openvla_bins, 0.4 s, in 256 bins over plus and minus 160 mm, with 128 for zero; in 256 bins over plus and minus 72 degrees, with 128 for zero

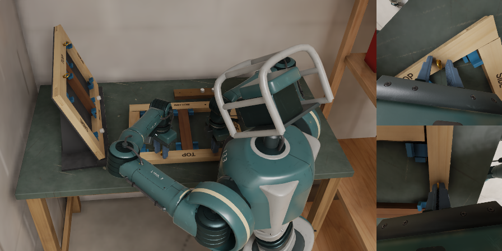R 99 86 1553, -5 74 67, 35 64 -68, 3. L -99 98 1534, -3 74 67, -75 -46 47, 29. Base. Camera 1149, 4 -74 -67

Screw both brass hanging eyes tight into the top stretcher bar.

129 130 130 126 166 162 0 128 128 128 128 128 128 0 128 128 128
